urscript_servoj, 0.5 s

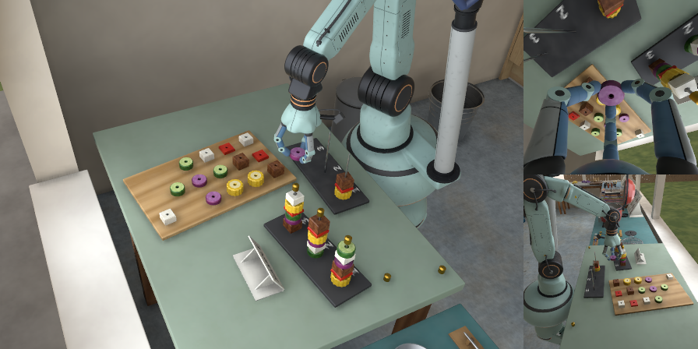R joints -20 -11 124 -5 57 -8, 290 100 153, 0 0 -100, 86 50 0, 35, tips 0 -25 146, 22 13 146, -23 13 146. Torso joints 191. Base. Camera 834 995 1054, -32 -65 -69, -90 43 2
servoj([-0.3443, -0.1921, 2.1647, -0.0809, 0.9935, -0.1452])
rq_move(192)
set_thumb([0.000, -0.025, 0.146])
set_index([0.022, 0.013, 0.146])
set_middle([-0.023, 0.013, 0.146])
set_torso([0.191])
set_base([0.000, 0.000, 0.0000])

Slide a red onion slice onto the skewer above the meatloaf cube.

servoj([-0.7058, -0.3718, 2.2797, -0.1285, 1.1011, 0.2279])
rq_move(219)
set_thumb([0.000, -0.014, 0.142])
set_index([0.009, 0.005, 0.140])
set_middle([-0.010, 0.006, 0.141])
set_base([0.000, 0.000, 0.0001])
